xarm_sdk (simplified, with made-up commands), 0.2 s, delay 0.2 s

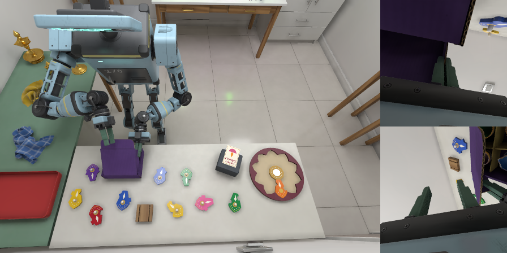R 524 -17 254, 83 22 -52, -54 6 -84, 52. L 533 84 105, 99 -4 -16, 5 100 4, 2. Base. Camera 907 320 1096, -48 4 -88, 3 100 3
right.set_servo_cartesian([523.7, -16.8, 253.9, -121.6, 9.7, -80.8])
right.set_gripper_position(402)
left.set_servo_cartesian([533.2, 84.4, 104.9, 166.4, 80.6, 163.8])
left.set_gripper_position(16)
base.move(0.0, 0.0, 0.0)

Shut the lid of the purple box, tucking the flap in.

right.set_servo_cartesian([515.7, -12.7, 215.6, -133.9, 1.1, -78.9])
left.set_servo_cartesian([533.0, 84.5, 105.3, 167.5, 80.9, 164.9])
left.set_gripper_position(0)
base.move(0.0, -0.1, 0.0)
